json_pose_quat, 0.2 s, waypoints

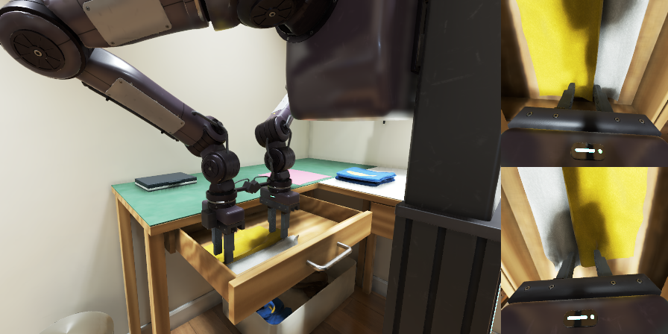R 258 -6 738, 0 0 -100, 100 0 0, 36. L 256 182 738, 0 0 -100, -100 0 0, 36. Base. Camera -169 450 1031, 76 -63 -17, -64 -77 0
{"right": {"position": [0.258, -0.006, 0.738], "rotation": [0.000, 0.707, 0.707, 0.000], "gripper": 0.036}, "left": {"position": [0.256, 0.182, 0.738], "rotation": [0.002, 0.707, -0.707, 0.000], "gripper": 0.036}, "base": [0.000, 0.000, 0.000]}

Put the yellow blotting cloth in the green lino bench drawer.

{"right": {"position": [0.255, -0.007, 0.749]}, "left": {"position": [0.254, 0.181, 0.750], "rotation": [0.001, 0.708, -0.707, 0.000]}, "base": [-0.001, 0.000, -0.001]}
